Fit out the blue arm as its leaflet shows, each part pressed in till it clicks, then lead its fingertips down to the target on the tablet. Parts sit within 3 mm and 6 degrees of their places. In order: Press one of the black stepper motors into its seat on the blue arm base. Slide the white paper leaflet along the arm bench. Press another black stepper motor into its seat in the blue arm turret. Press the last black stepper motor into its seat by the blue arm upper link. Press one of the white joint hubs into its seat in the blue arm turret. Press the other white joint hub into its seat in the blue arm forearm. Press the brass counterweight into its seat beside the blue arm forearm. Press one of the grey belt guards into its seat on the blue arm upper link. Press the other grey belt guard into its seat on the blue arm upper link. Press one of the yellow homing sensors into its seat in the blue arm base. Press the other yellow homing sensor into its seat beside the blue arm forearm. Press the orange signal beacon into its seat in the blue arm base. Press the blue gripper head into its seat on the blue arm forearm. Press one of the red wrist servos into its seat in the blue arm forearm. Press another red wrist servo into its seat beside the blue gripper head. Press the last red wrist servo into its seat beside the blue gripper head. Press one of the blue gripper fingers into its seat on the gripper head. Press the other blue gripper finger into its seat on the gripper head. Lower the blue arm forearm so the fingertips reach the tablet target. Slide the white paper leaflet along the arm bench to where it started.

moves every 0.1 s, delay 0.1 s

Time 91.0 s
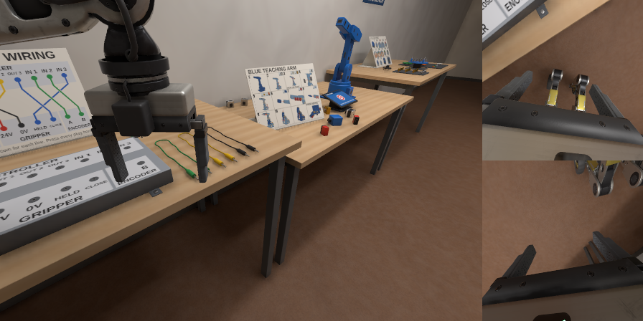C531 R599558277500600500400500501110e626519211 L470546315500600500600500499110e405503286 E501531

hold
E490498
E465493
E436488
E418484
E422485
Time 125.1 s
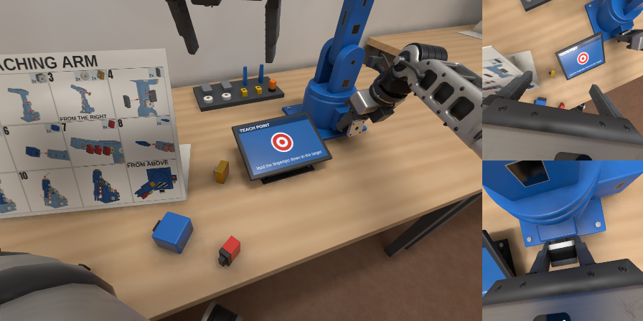C545 R572587372486591539594500534042e577540279 L495528335510595530595499470110e421497316 E525545

hold
hold
R501499496 L499500500
R503499491
R505499488
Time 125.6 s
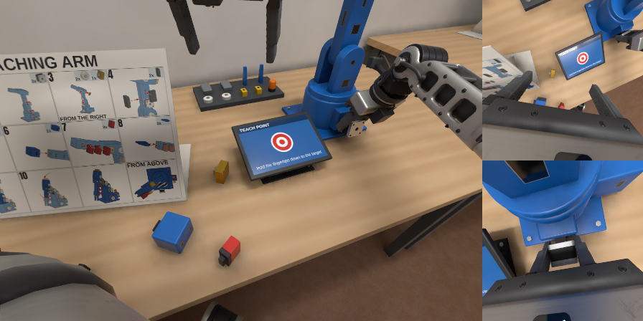C545 R572587372486591539594500534042e579540278 L496528335510595530595499470110e421497316 E525545

R504500488
R502500492
hold
hold
hold
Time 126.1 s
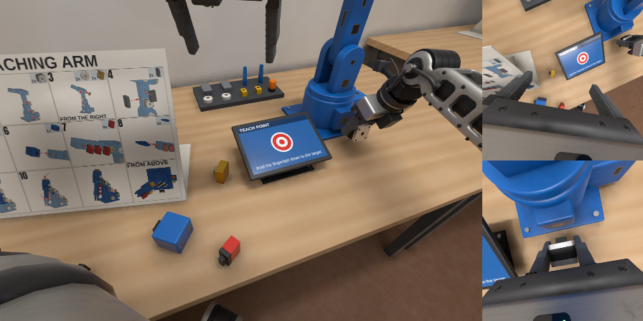C545 R573587367486591539594500534042e586544274 L495528336510595530595499470110e421497316 E525545

R499499501
R499498503499500499500
R498498505
R498499505
R498499505
R499499506
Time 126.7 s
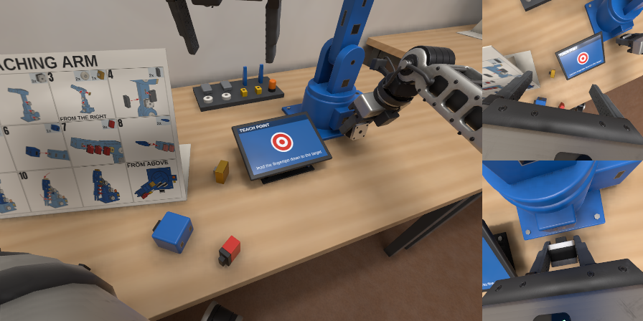C545 R573587369486591538594500534042e583542276 L495528336510595530595499470110e421497316 E525545

R498499506
R498499505
R498499504
R499499504
hold
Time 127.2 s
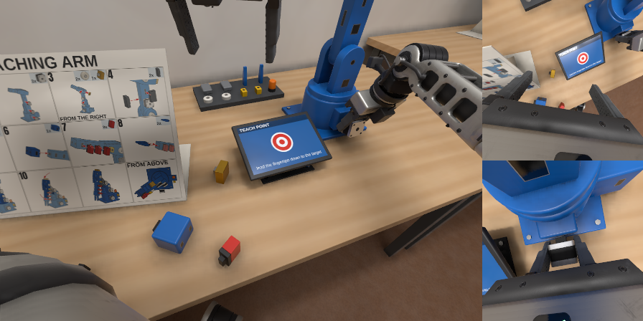C545 R572587372486591538594500534042e577540278 L495528336510595530595499470110e421497316 E525545

hold
hold
R498499506
R497499509
R496499507e470485509
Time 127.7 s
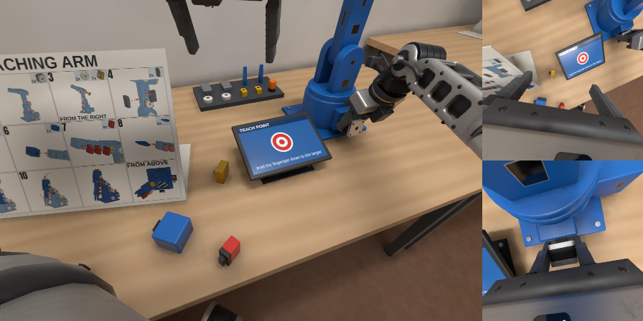C545 R571587373486592538594500534042e573538280 L495528336510595530595500470110e421497316 E525545

hold
hold
hold
R497499505e516509496
R498499502
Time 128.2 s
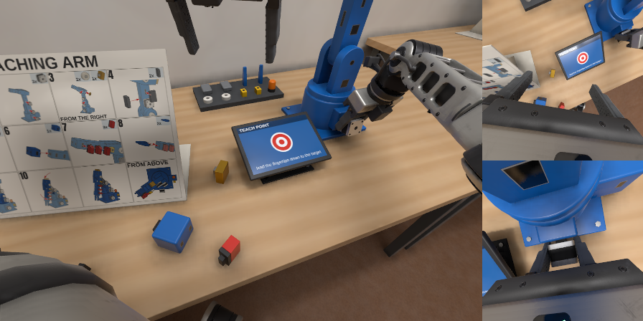C545 R571587373487592536594501534042e566534283 L495528336510595530595500470110e421497317 E525545

R498499501
hold
hold
hold
R497499503
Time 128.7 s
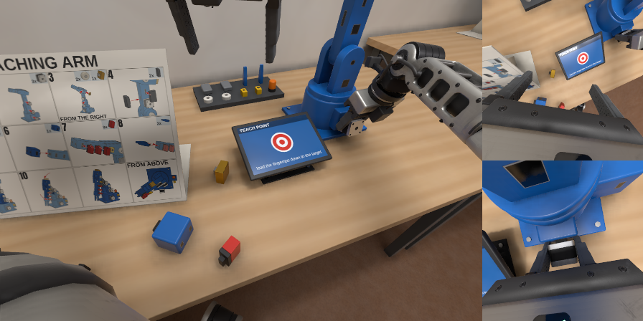C545 R572587373487592538594500534042e574538280 L495528336510595530595499470110e421497316 E525545

R496499505
R496499507
R495499507e470486508
Re477490506
hold
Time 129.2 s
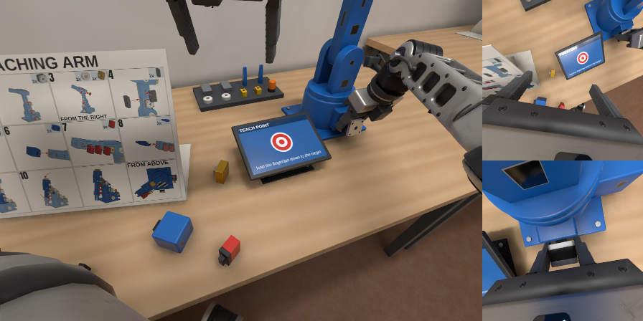C545 R571587373487592536594500534042e566534283 L495528336510595530595500470110e421497317 E525545

hold
hold
R497498506e521511494
R498499500e543522488
R498500498
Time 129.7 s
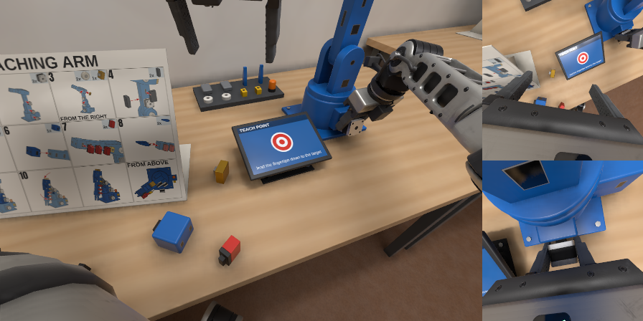C545 R572587373487592536594500534042e567534282 L495528336510595530595499470110e421497316 E525545

R498500498
hold
R499499498
hold
hold
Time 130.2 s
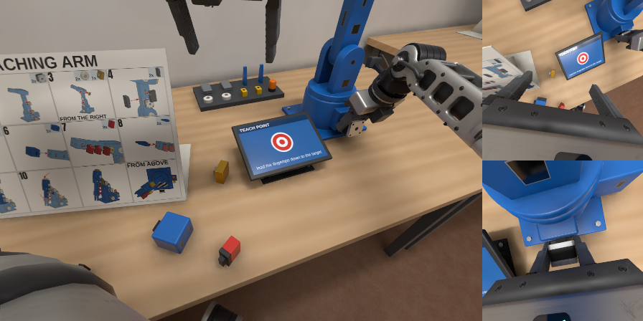C545 R571587372486591539594500534042e577539279 L495528336510595530595499470110e421497316 E525545

R499500500
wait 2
R500499501
R499499503
R498499507
R496499509e461482513
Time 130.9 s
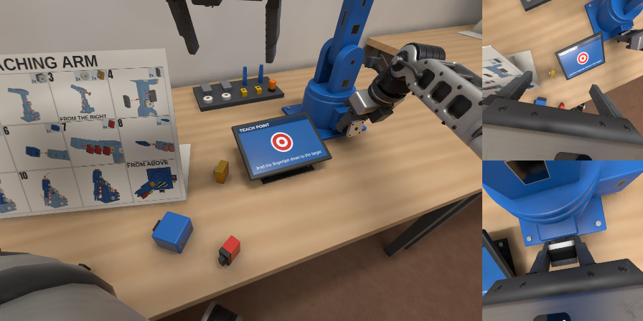C545 R571587373487591538594500534042e576539279 L495528336510595530595499470110e421497316 E525545

Re463481511
hold
hold
hold
R497497506e520511495
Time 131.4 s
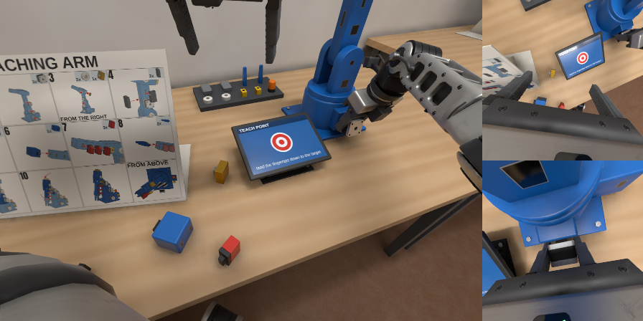C545 R571588373487592536594500534042e564533283 L495528336510595530595500470110e421497317 E525545

R498498501
R498499499
hold
hold
hold
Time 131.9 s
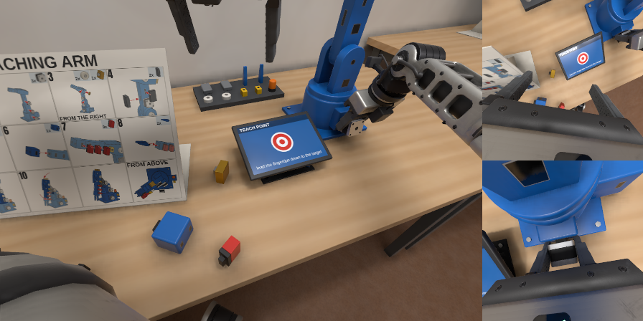C545 R572587372487591538594500533042e576538279 L495528336510595530595499470110e421497316 E525545

R500499494
R501499489
R504499487
R504499489
R503500492
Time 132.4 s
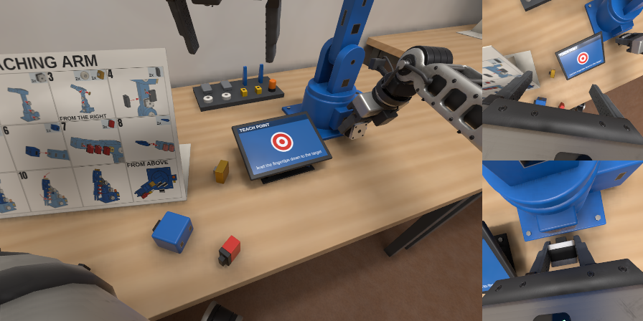C545 R572587369487591539594500534042e583541276 L495528336510595530595499470110e421497316 E525545

hold
hold
hold
R501504499505500502500
R502510497510500503500
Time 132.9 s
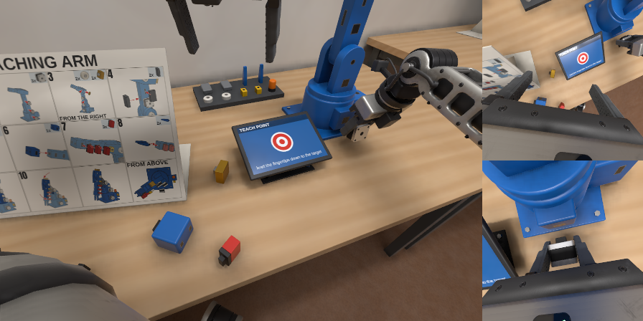C545 R573587367486591538594500534042e586542274 L495528336510595530595499470110e421497316 E525545

R504514495511500504500
R503512495510499504500
R502510496506499502500
R501507497
R500504498
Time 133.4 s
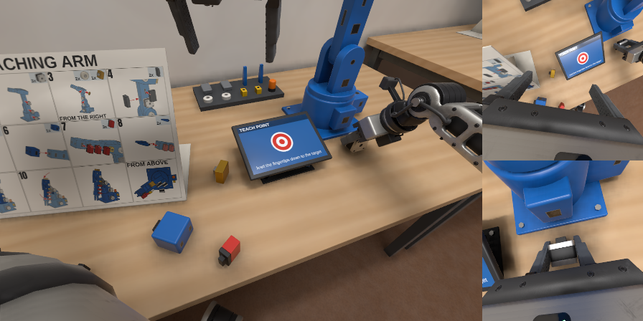C545 R574594365481583553594500534042e595552265 L495528336510595530595499470110e421497316 E525545

R501503498500500500514
hold
hold
hold
R501501499501500501500
R501500497505500502500
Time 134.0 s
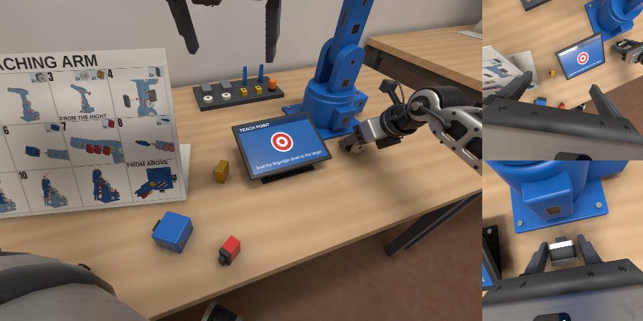C545 R574594365481583553594500535056e596553264 L495528336510595530595499470110e421497316 E525545

R502500495510501504500
R502499493512501504500
R502500493511500504500
hold
R501501499502500501500
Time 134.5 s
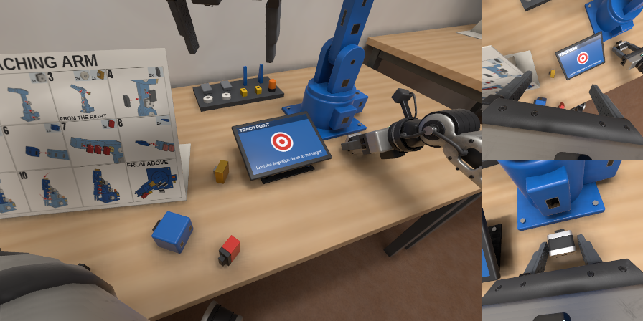C545 R575595362477571566594500534056e602559255 L495528336510595530595499470110e421497316 E525545

hold
hold
R500500500500500500474
hold
hold
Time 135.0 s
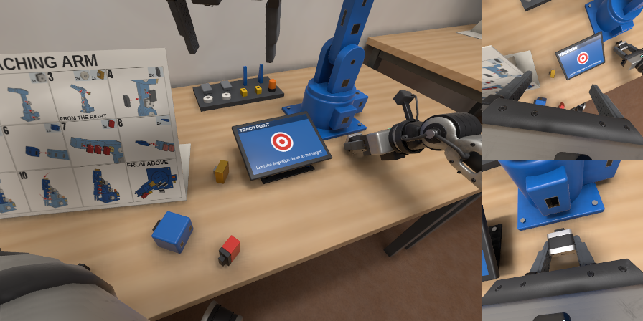C545 R576594362476571567594500534041e603559254 L495528336510595530595499470110e421497316 E525545

hold
R500499500
R500496500
R499492501
R498484505500500501500
R496480510
R495482513
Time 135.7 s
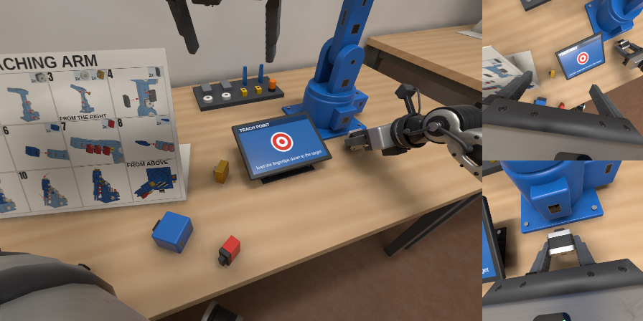C545 R575590363476571566594501534042e603558255 L495528336510595530595499470110e421497316 E525545

R495488513
R497493508
R500497503
R501499500501500500500
R500499500
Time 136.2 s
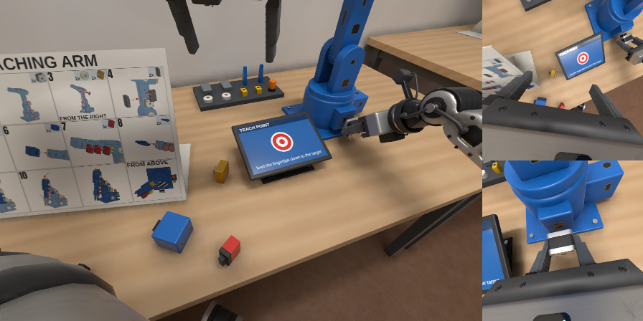C545 R573586367476571566594501534042e600555260 L495528336510595530595499470110e421497316 E525545

hold
hold
R499499502
R498499504500501501500
R498498506
R499499506
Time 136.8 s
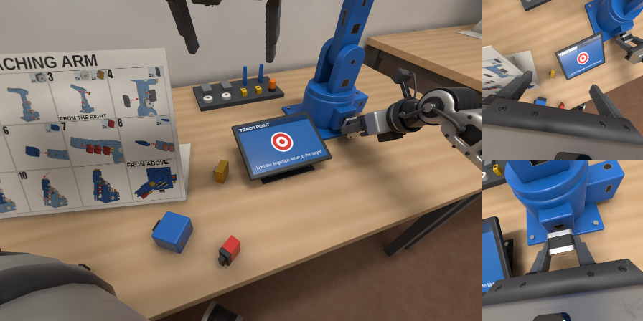C545 R573586368476571567594501533042e599555261 L495528336510595530595499470110e421497316 E525545

R498499505
R498500505
R498499505
R498500505
R499500504
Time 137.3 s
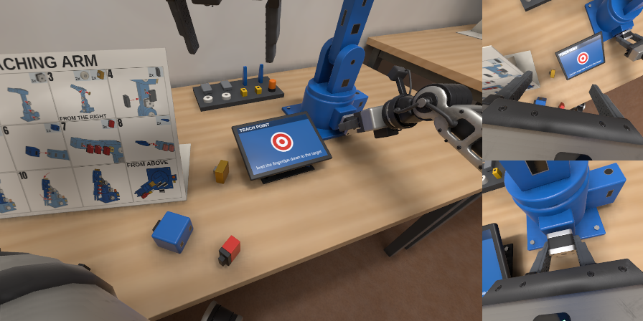C545 R572586371476570567594501533042e597554263 L495528336510595530595499470110e421497316 E525545

R499500502
hold
R499500502501500500500
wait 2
R498500505
R497500508
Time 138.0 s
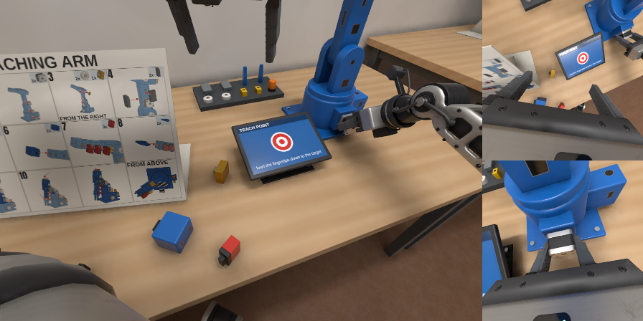C545 R572586372476570567594501533042e596554264 L495528336510595530595499470110e421497316 E525545

R496500511
R496500513
R497500508
R499500502
R501500498
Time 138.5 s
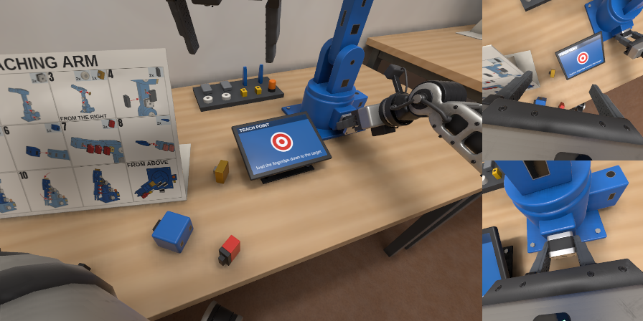C545 R571586373476571566594501534042e594553266 L495528336510595530595499470110e421497316 E525545

R501500495
R501500495
R502500495
L501499499
hold
R500499499
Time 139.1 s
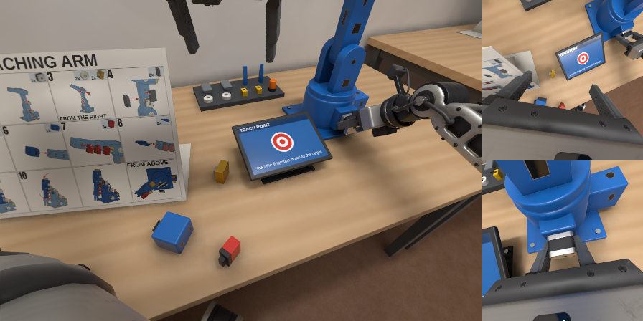C545 R572586372475570567594501533042e595553264 L496528335510595530595499470110e421497316 E525545

R500499499500500500500
hold
hold
R500499500 L499500499
hold
hold
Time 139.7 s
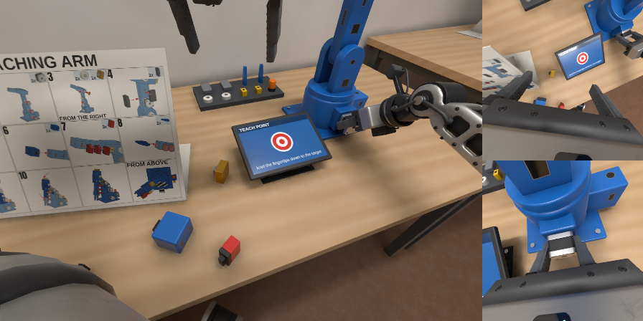C545 R571586373475570567594501534042e595553265 L496528335510595530595499470110e421497316 E525545

hold
R500499500500500500510
R500500500500500500508
hold
R503500493
R506497483
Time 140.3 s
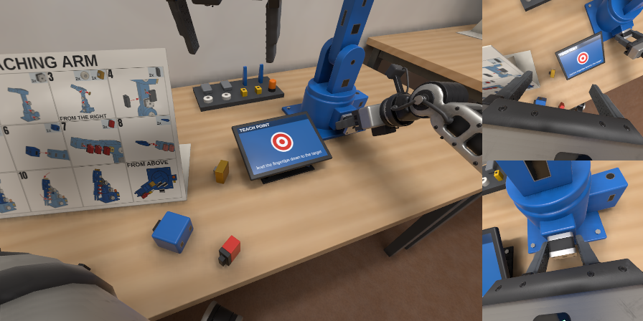C545 R571586373475570567594501534050e595553265 L495528335510595530595499470110e421497316 E525545

R509494476
R509493475
R509487473498501504500
R508478468496502510500
R509467463494502514500
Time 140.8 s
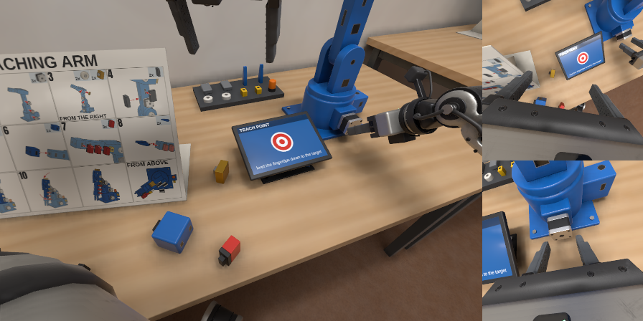C545 R575583363475570567594501533050e605554255 L495528335510595530595499470110e421497316 E525545

R510458458493502517500
R511453454493501517500
R510453452493501515500
R508455450493500512500
R507456448493500510500
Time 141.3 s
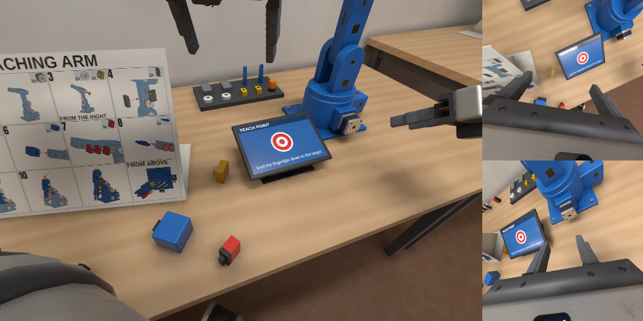C545 R581561339458568560591532527050e617549240 L495528335510595530595499470110e421497316 E525545

R505460445494500507500
R503463443494500505500
R502468443494501503500
R500472446494502502500
R499480455496502501500
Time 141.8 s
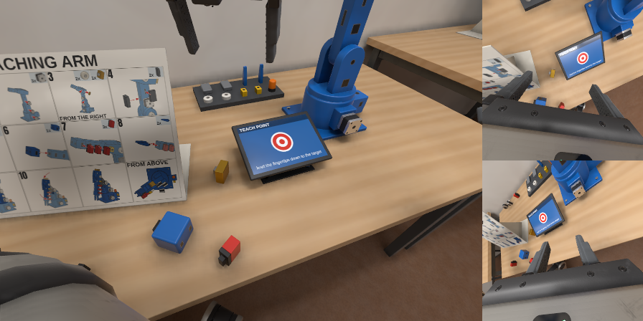C545 R583542313451569554587544522050e624541221 L495528335510595530595499470110e421497316 E525545

R499486467497501500500
R499492481
R500497492499500500500
hold
R500500500
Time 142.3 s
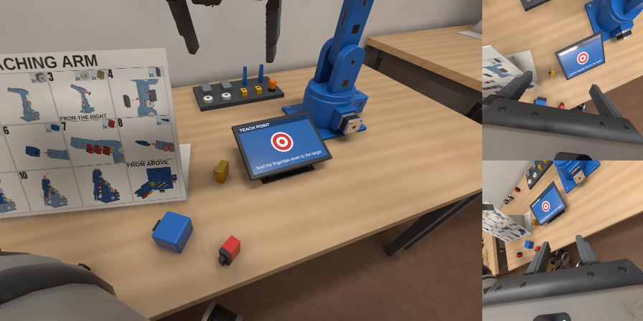C545 R583534295453571552587545517050e625536209 L495528335510595530595499470110e421497316 E525545

hold
R500497501 L500497500
R500491500e500491500 L500492500e500492500
R500486500e500485498 L500487500e500486500
R500487500e500485498 L500488500e499486500
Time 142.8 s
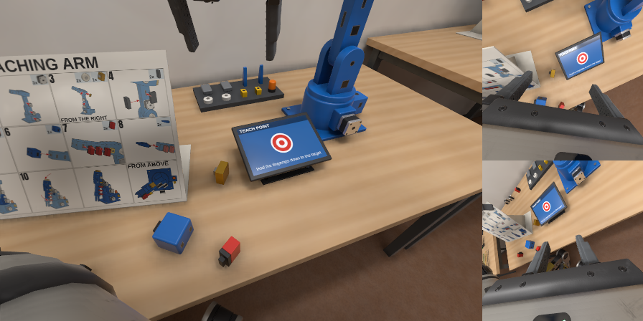C545 R583533295453571552587545517050e625537210 L495527335510595530595499470110e421498316 E525545

L500494500
hold
L500500500
hold
hold
hold
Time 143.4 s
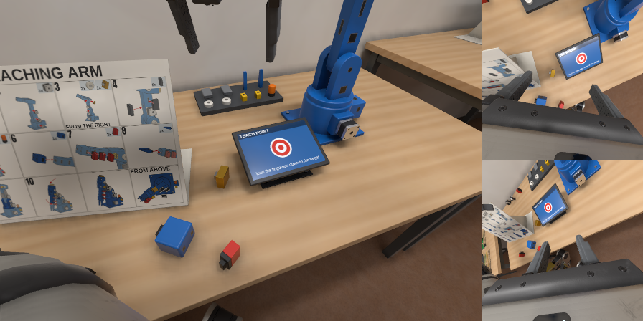C545 R583534295453571552587545517050e625536209 L495528335510595530595499470110e421497316 E525545

B500500503
B500500509
B500500517
B500500524
R499500500 L499500500 B500500530
B500500536
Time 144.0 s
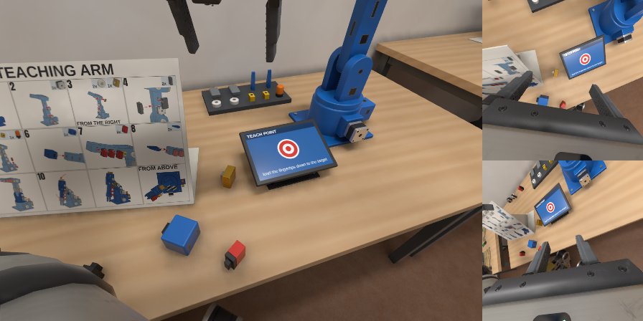C545 R583534295453571552587546517050e625536210 L495528335510595530595499470110e421497316 E525545

B500500543
R500500501 B500500549
B500500555
L499500500 B500500560
B500500565
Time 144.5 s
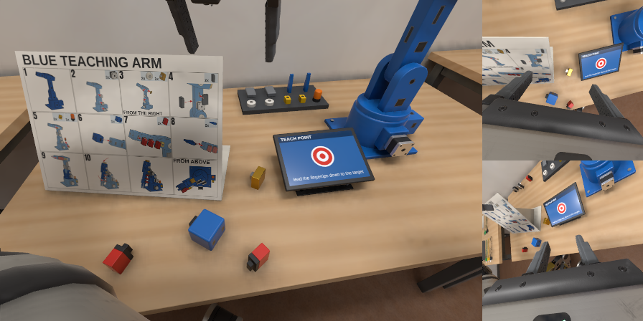C545 R583534295453571552587546517050e625536210 L495528335510595530595499470110e421497316 E525545

B500500569
B500500573
R499500500 B500500576
B500500579
B500500582
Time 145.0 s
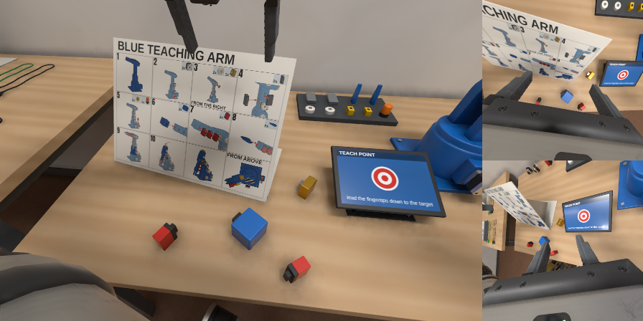C545 R583534295453571551587546517050e625536210 L495528335510595530595499470110e421497316 E525545

B500500584
B500500585
B500500586
B500500586
B500500586
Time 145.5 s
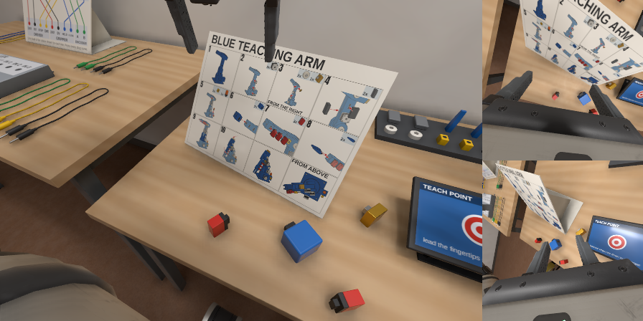C545 R583534295453571551587546517050e625536210 L495528335510595530595499470110e421497316 E525545

B500500585
B500500583
B500500581
B500500578
B500500575
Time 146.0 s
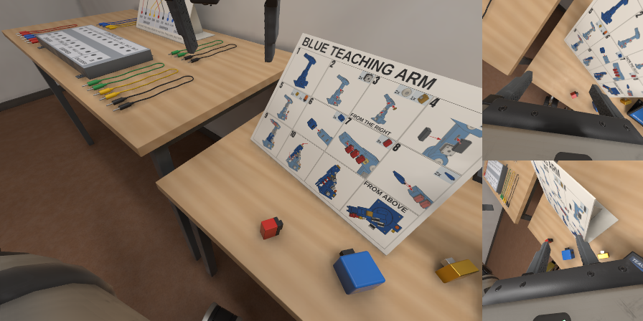C545 R583534295453571551587546517050e625536210 L495528335510595530595499470110e421497316 E525545

B500500572
B500500568
B500500563
B500500558
B500500553
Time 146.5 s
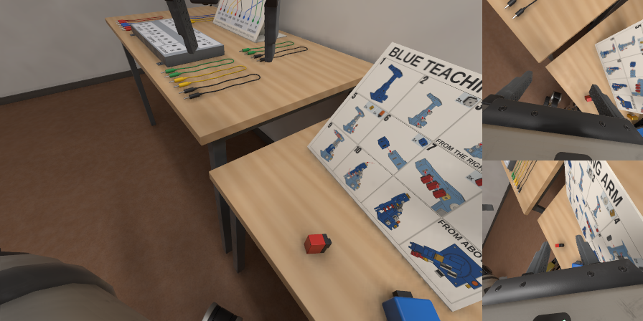C545 R583534295453571551587546517050e625536210 L495528335510595530595499470110e421497316 E525545

B500500547
B500500541
R501500499 L501500500 B500500534
B500500528
B500500521
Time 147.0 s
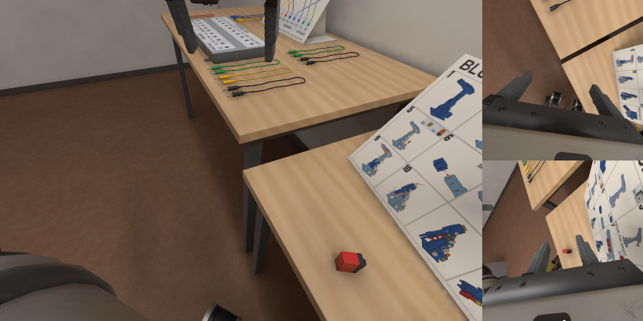C545 R583534295453571551587545517050e625536210 L495528335510595530595499470110e421497316 E525545

B500500514
L501500500 B500500507
hold
R501500500
hold
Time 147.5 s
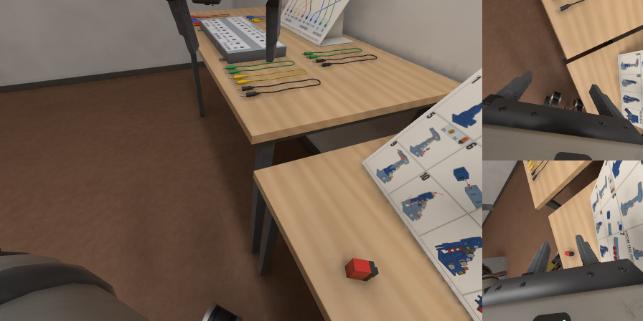C545 R583534295453571552587545517050e625536210 L495528335510595530595499470110e421497316 E525545

hold
hold
E491498
E471492
E440484
E407475
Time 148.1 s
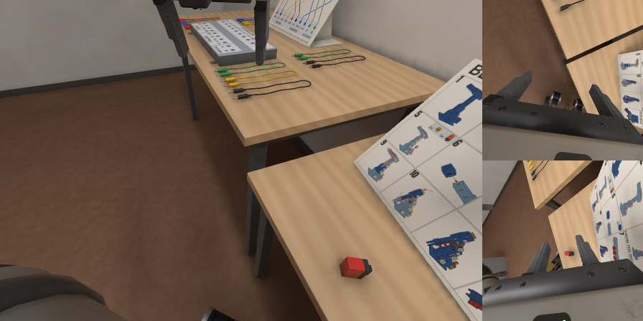C544 R579534300450571549586546523050e626537217 L489528335508595531597499476110e416497311 E522544

E378467
E357462
E347459
E347459
E358462
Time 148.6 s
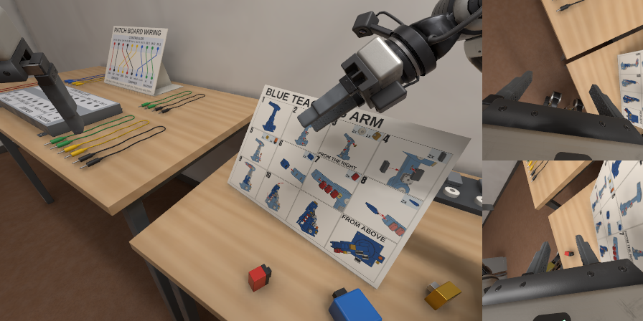C533 R518538333430571506552545572050e606540298 L425532303487595529590499543110e384501238 E482534

E379468
E409476
E444485
hold
hold
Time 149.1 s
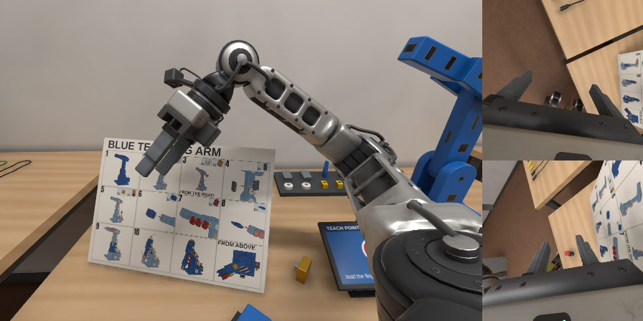C525 R463541326437571470509545589050e556543342 L398535254474595518557499582110e395504177 E452526

hold
hold
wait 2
R501497508503499499500
R503492519506498498500
R504483531512496497500
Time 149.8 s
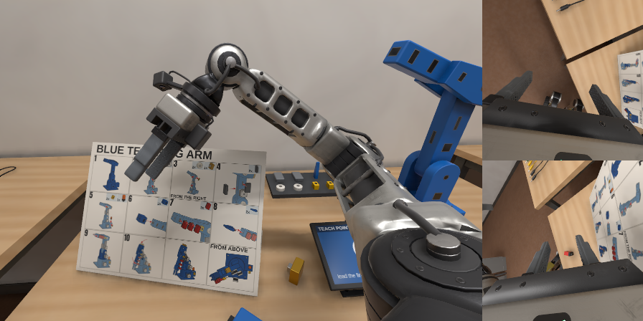C525 R459541326439572468506544590050e552543344 L397535250474595517554499584110e397504174 E450525

R506475540517495496496
R508469547519495496500
R510469552518496496497e482476502
R512478552511499498500e490479501
R513489549502502501500
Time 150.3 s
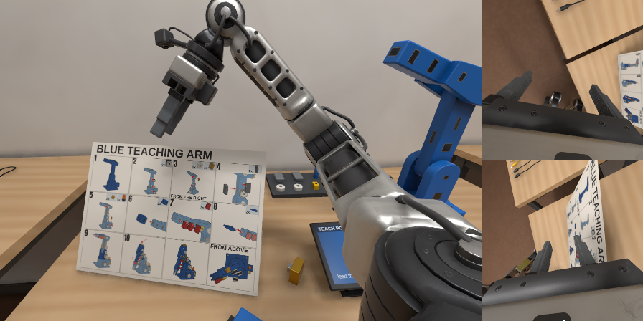C525 R463528348445582485500518598043e542535346 L397535250473595517554499584110e397504174 E450525

R512504540491506504500
R508516528483508505500
R502527516479510506500
R497532508479510506497
R493528502485507505500
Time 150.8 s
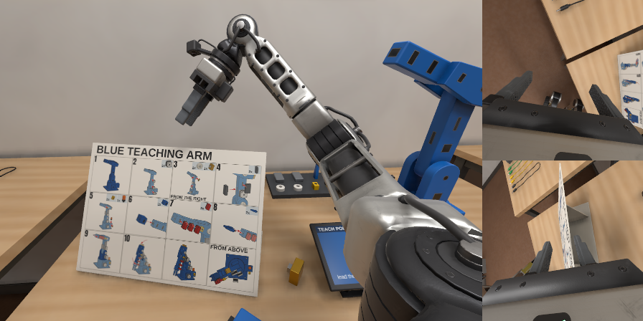C525 R467530365440577478507532595043e545537345 L397535250474595517554499584110e397504173 E450525

R491520498492503503500
R493511497497501501500
hold
hold
hold
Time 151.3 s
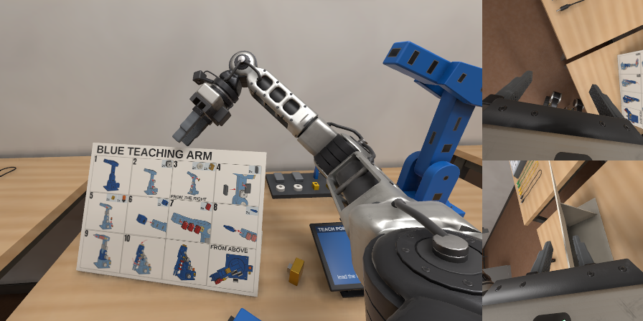C525 R464541366433568470512550586040e548543345 L397535250474595517554499584110e397504173 E450525

R496505499
R491510497
R487515495
R485517494500501500500
R485516494
R488512495
